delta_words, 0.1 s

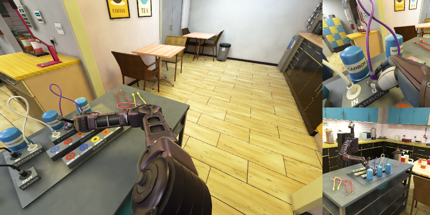R -457 456 447, -78 62 -10, -14 -2 99, 8, tips 20 27 104, 14 57 106, 6 38 53, -9 36 47, -18 35 43. Base. Head -78 37. Camera 507, 0 60 80, 100 0 0

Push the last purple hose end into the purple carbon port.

R up 1 tipaway 0 open 2t495496501i499499500m500498506r500498505l500498504 B500500500
